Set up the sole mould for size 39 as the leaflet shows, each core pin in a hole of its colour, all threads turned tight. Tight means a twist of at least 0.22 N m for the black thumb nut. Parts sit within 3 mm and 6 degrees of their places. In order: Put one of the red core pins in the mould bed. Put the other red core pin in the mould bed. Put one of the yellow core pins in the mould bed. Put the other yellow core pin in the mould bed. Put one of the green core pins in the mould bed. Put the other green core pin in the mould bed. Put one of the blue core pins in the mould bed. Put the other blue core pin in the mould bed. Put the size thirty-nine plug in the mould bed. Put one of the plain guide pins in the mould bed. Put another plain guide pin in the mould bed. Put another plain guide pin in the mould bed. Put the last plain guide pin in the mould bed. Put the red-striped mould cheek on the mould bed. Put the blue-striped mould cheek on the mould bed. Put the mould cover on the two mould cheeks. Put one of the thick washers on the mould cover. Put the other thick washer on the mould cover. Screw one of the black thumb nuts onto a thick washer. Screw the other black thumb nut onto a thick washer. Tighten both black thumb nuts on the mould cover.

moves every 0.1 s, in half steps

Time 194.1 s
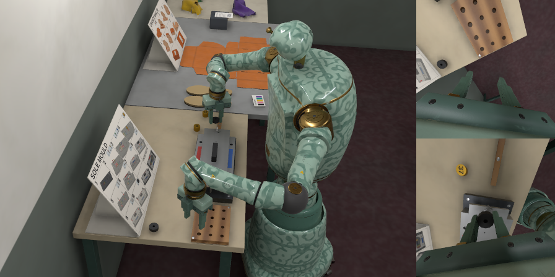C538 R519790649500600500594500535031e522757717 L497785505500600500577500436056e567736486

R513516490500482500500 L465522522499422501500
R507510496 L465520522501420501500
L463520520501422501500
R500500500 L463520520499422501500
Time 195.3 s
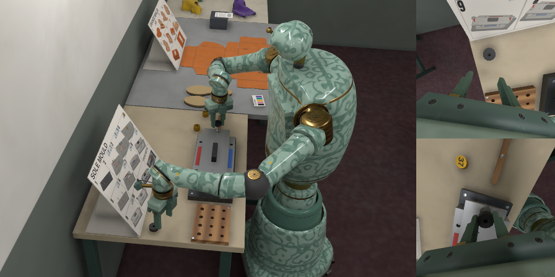C538 R520792647500600500591500542031e523760716 L470800520500600501543500590056e542740504

L454530527500436500500
L466530520499456501500
L480526512500478503500
L493516504500490503500
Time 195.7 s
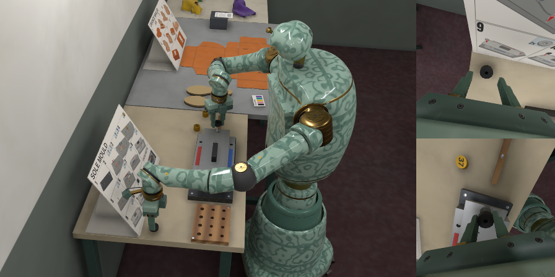C538 R520792647500600500591500542031e523760716 L463807524499600501509499600056e535742513

hold
L501500501
hold
hold
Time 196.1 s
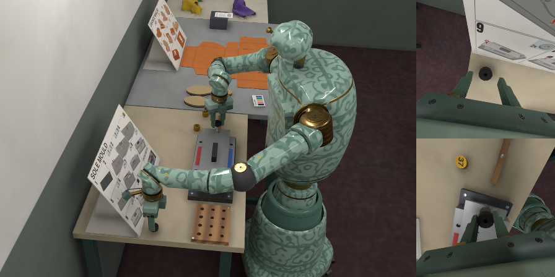C538 R520792647500600500591500542031e523760716 L462808525499600500508500600056e534743514

R500504500
R500508500
R500508500
R503506500
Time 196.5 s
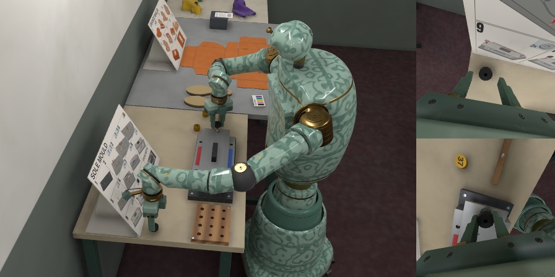C538 R520794647500600500591500542031e524761716 L462808525499600500508500600056e535743514

R503506500
R500506500
R500502500501498499500
hold
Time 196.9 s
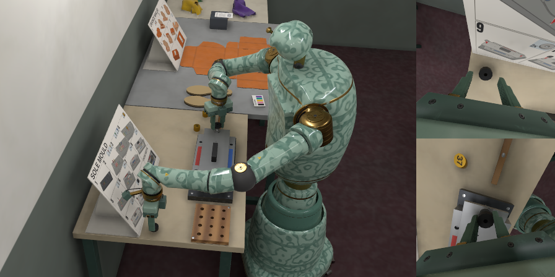C538 R520795647501600500590499543031e524762716 L462808524499600500508500600056e535743514

R501500501500500500500
R501500501
hold
R500504500
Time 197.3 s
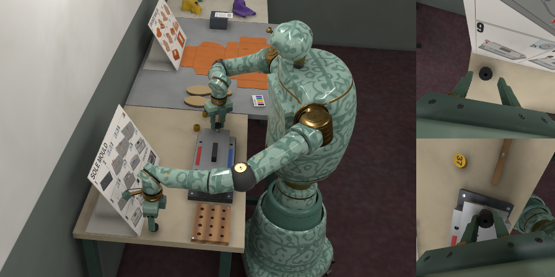C538 R520795647501600500590499543031e524762716 L462808524499600500508500600056e535743514

R500510500
R503512500
R503510500
hold
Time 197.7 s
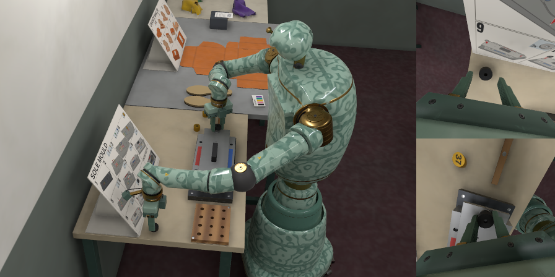C538 R520797647501600500590499543031e525764716 L462808524499600500508500600056e535743514

hold
L500512500
L500526500500502500500e494506509
L501530501
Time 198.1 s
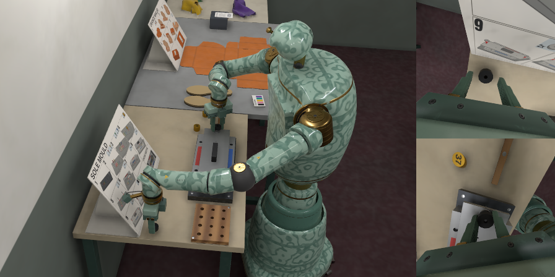C538 R520797647501600500590499543031e525764716 L462812524499600500509500600056e534744515

L500526500500500500500
L501526501
L501524501
L500516500
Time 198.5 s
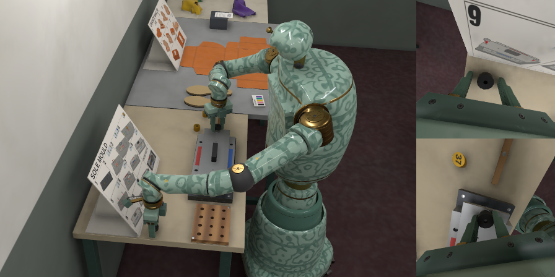C538 R520797647501600500590499543031e525764716 L462817525499600500508500600056e534746517

hold
L500506500500500500460
L500506500500500500460
L500506500500500500460
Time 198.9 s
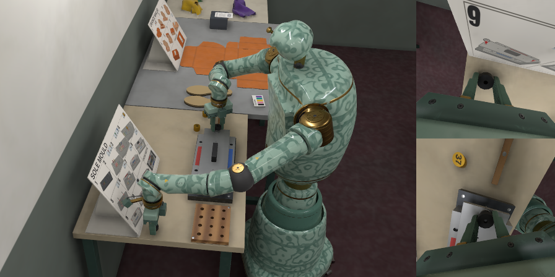C538 R520797647500600500590500543031e525764716 L462817525499600500508500600031e533746517

L500506500500500500469
hold
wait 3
L506490503
L514472511
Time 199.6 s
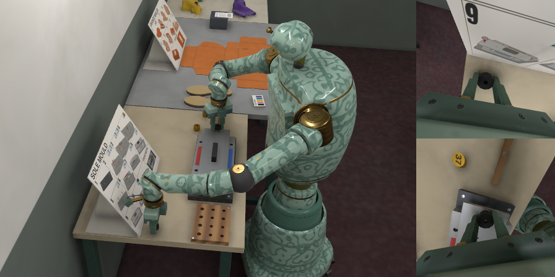C538 R520797647501600500590499543031e525764716 L463815525499600500508500600031e534746516

L533460526
L554460545
L570460557
L577458564501498499500
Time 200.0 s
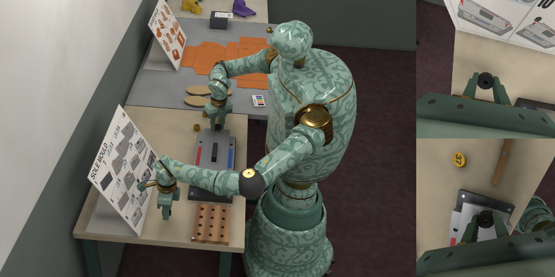C538 R520797647501600500590499543031e525764716 L475807536498600500508501600031e541742506

L580456567503480497500
L580456564503458497500
L580458564501440499500
L580456567501428499500e504454490
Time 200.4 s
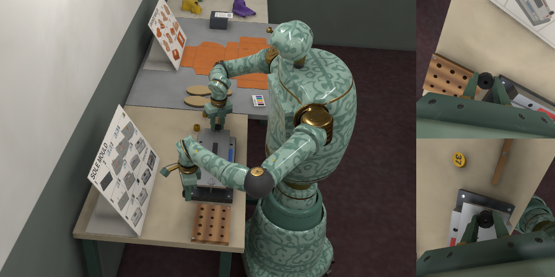C538 R520797647501600500590499543031e525764716 L493797550498600500473499596031e545735500

L580456567501422496500
L579458565501422496500
L571464559501436499500
L559472549501454499500
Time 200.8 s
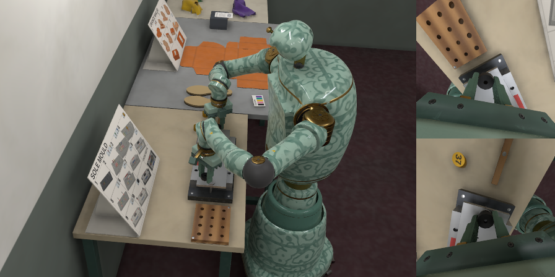C538 R520797647501600500590499543031e525764716 L509789564498600500429499571031e544725500

L540490533501472499500
L521504518500486500500
L510506507
L503502503
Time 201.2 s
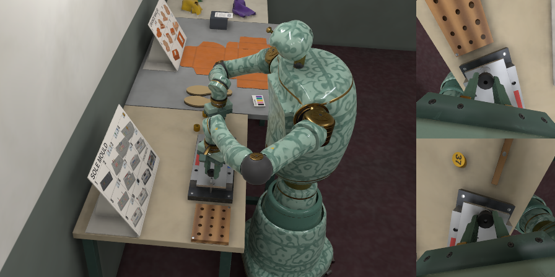C538 R520797647501600500590499543031e525764716 L513789567499600500423499563031e543723501

hold
hold
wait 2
L500510500499500499500
L500518500
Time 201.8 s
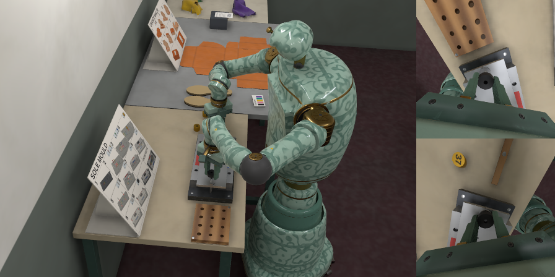C538 R520797647501600500590499543031e525764716 L513791567499600500423500563031e543724502

L500516500
L501508499
L503506500
L501506501
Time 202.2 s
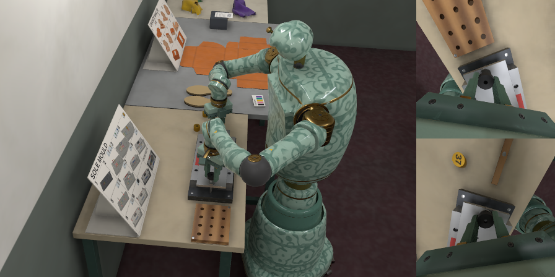C538 R520797647501600500590499543031e525764716 L513793567499600500423500563031e542726502

hold
hold
L500500500
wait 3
L501504501
L501510501
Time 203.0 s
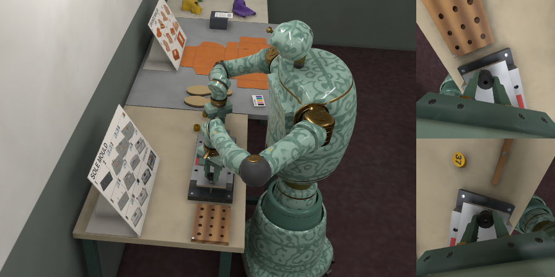C538 R520797647501600500590499543031e525764716 L513794567499600500423500563031e542726502

L500512500
L500510500
hold
hold
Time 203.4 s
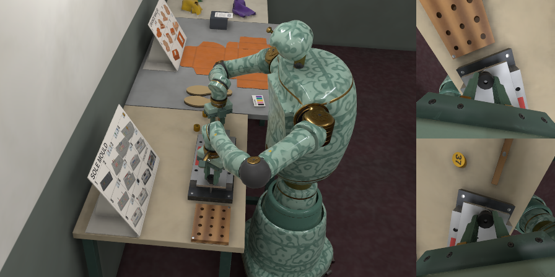C538 R520797647501600500590499543031e525764716 L513796567499600500423500563031e542727502

hold
hold
R503504500500548500504 L501502501500548500504
R503504500500596500500 L501502501500598500500
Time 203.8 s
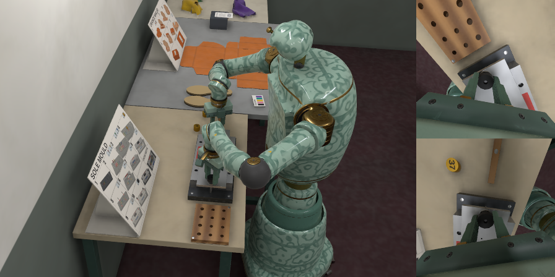C538 R520797647501600500598499519031e525763716 L513796567499600500441500581031e542728502

R503504500500612500500e492478509 L501502501500614500500
R501504501500616500500 L501502501499616499500
R500504500500614500500 L501502501499614499500
R500504500500614500500e492478506 L501502501499614499500
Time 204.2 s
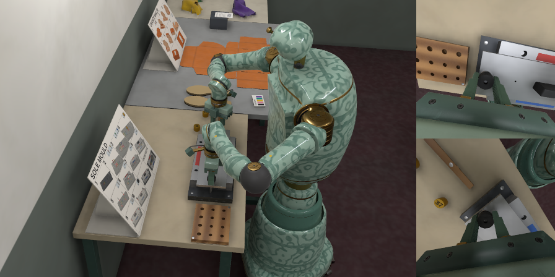C538 R520797647501600499579499438031e523757718 L513796567499600500523501597031e543732501

R500504500500616500500 L501502501499616499500
R500504500500616500500 L501502501499616499500
R500504500500614500500e494482503 L501502501499616499500e504528501
R500504500500614500500 L503502500499616499500
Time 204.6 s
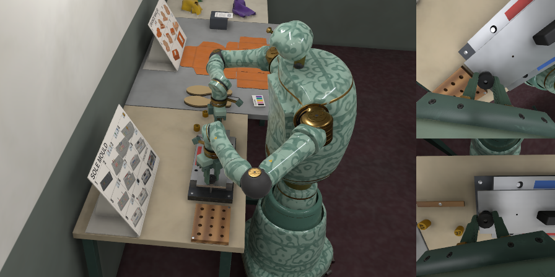C538 R520797647500600499503499400031e521752719 L513796567499600499590501544031e544737501

R501504501500614500500 L501502499499616499500
R500504503500614500500 L500502500499616499500
R500504503500614500500 L500502500499616499500
R500504503500614500500e497486503 L501502499499614499500
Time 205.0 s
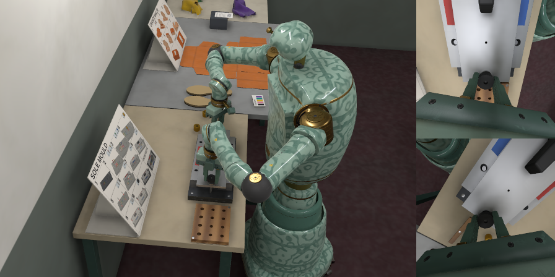C538 R520797647500600499426500433031e519746720 L513796567499600500591501459031e545742501

R500504503500616500500 L501502499499616499500
R500504503500614500500 L501502499497616500500e504528504
R500504503500614500500 L500502500497616500500
R500504503500614500500 L500502500497614500500
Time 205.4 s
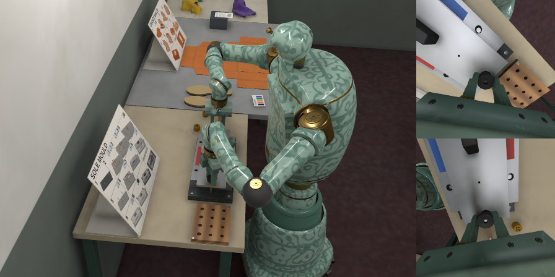C538 R520797647500600500401500513031e518742720 L513796567499600500527501404031e546747502

R500504503500616500500 L500502500497616500500
R500504503500616500500e499488501 L500502500497616500500e506528508
R503504503500616500500 L500502500497616500500
R503504503500614500500 L500502500497614500500
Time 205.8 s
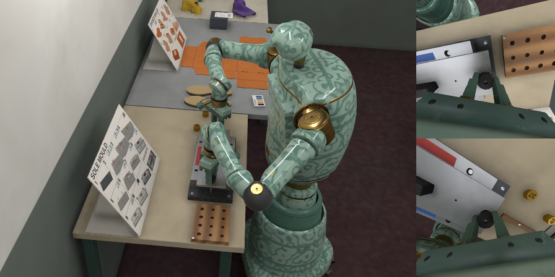C538 R520797647500600500447500585031e517738719 L513796567499600501443500418031e547753503

R503504503500614500500 L500502500497614500500
R503504503500606500500 L500502500497606500500e506530511
R503504503499566499500 L500502500497566500500
L500502500499524501500
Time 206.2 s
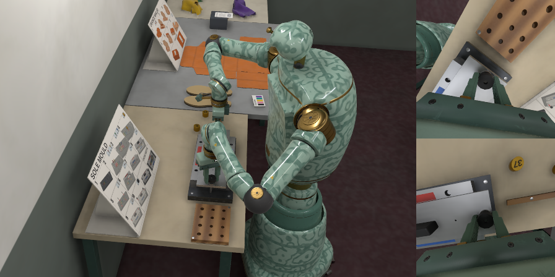C538 R520797647500600500505500600031e516734719 L513796567499600500406499466031e548758505

R501504501500504500500
hold
hold
R501504501500500500512 L500502500500500500512
hold
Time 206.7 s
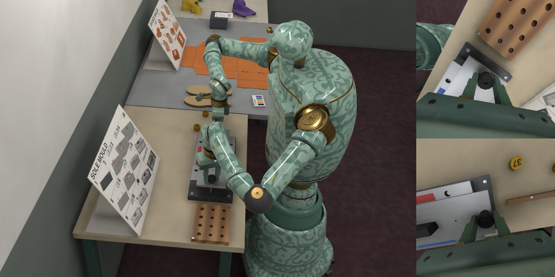C538 R520798647500600500505500600043e516734719 L513797567499600500406500467043e548758505

hold
L500498500499500501500
R503498500500492500500 L501498499499492501500
R501498501500454500500 L501500499500452500500
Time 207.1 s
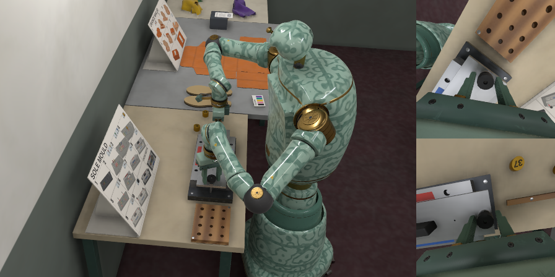C538 R520798647500600500498500600043e516734719 L513797567499600500408499460043e548758505

R500500500500412500500 L501500499500410500500
R501500499500392500500e504524501 L501498499500392500500
R500500500500388500500 L503498500500390500500
R500500500500388500500 L501498501500388500500
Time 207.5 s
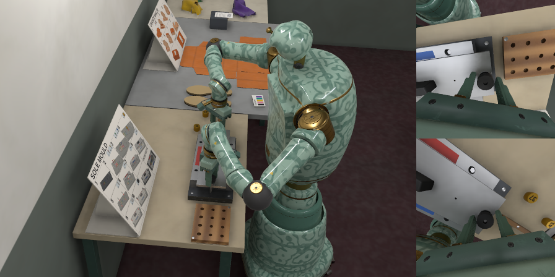C538 R520798647500600500426500567043e517738720 L513797567500600500466499406043e547752503

R501498499501388501500 L500498500500388500500e497480494
R501498499501388501500 L501500499501388499500
R501500499500388500500 L503500500501388499500
R500500500500388500500e507526501 L501498501500388500500
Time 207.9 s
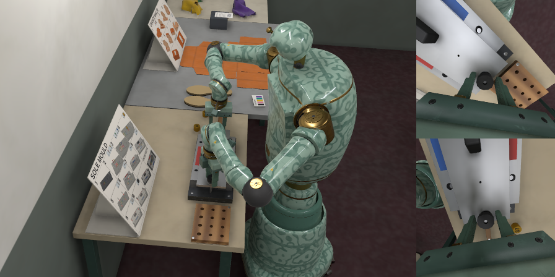C538 R520798647500600500401500488043e518742720 L513797567500600501549500413043e546747502

R500500500500388500500 L501498501500388500500
R501500499500388500500 L501500501500388500500
R501500499500388503500 L501500501500388500500
R503498500500390503500 L501498501500390500500
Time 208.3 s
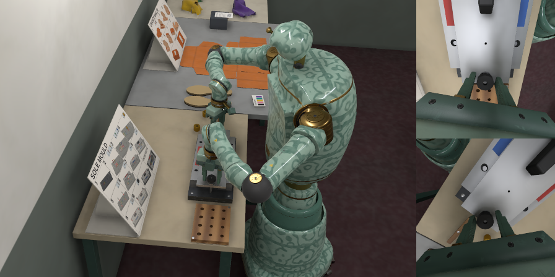C538 R520798647500600499444499417043e519747720 L513797567499600501598501480043e545742501

R501498501500388500500e508526497 L500498500500388500500
R500500500500388500500 L500498500501388499500
R501500499500390500500 L500498500501390499500e499488499
R503500500501388501500 L500498500500388500500
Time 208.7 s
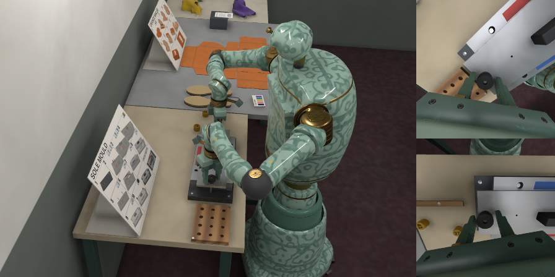C538 R520798647500600499526499403043e521752719 L513796567499600501579500561043e545738501

R501500501501388501500 L501500501500388500500
R501500501500388500500e510526496 L501500501501388499500
R500498500500390500500 L501498499501390499500
R500498500500388500500 L501498499500388500500
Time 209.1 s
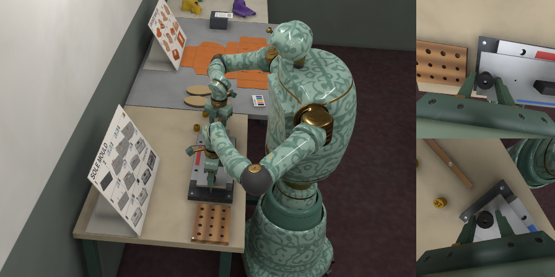C538 R520798647501600499590499456043e523757718 L513796567498600501506499600043e544734501

R500500500500396500482e510528493 L500498500500396500482
R501500501500436500500 L500500500500436500500
L501500501
L501500501500498500500
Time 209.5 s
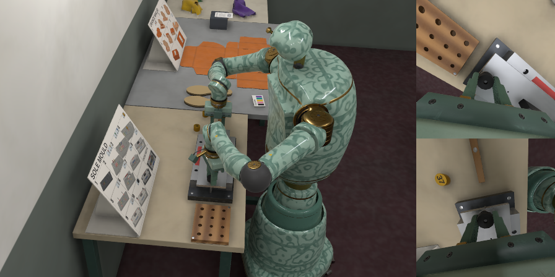C538 R520798647501600499600499494031e524761717 L513796567498600500467499594032e543731501

R501498499500508500500 L501500501500508500493
R501498499500548500493 L501500501500548500500
R501500499500590500504 L501500501500590500500
R503500500500608500500e493476507 L501500501500608500500
